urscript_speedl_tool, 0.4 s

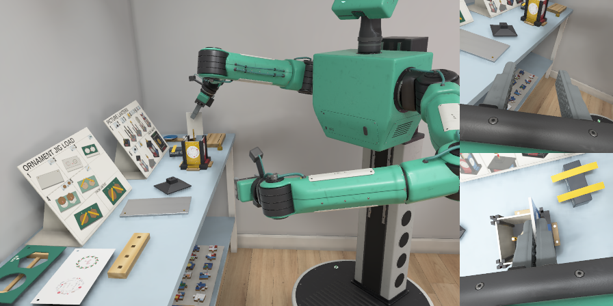R -186 411 1711, -55 83 7, 12 0 99, 2. L 26 406 936, -27 20 94, 96 -1 28, 47. Base. Camera 637, -2 33 94, 100 5 0

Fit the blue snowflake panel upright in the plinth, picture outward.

speedl(in_tool([-0.013, 0.000, 0.019, 0.00, 0.00, 0.00]), a=5) # right
rq_move(255) # right
speedl(in_tool([0.000, 0.000, 0.000, 0.00, 0.00, 0.00]), a=5) # left
rq_move(147) # left
set_base([0.000, 0.000, 0.000])
